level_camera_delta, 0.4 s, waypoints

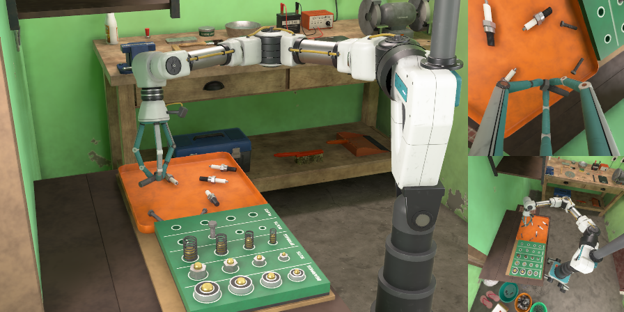R -209 748 1516, 4 96 -28, -68 -18 -71, 14, tips 0 -13 198, 11 6 199, -12 7 199. Base. Camera 825, 0 41 91, 100 1 0

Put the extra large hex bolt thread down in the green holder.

R518478443478547472486t500507498i486493494m514495494 B500500500
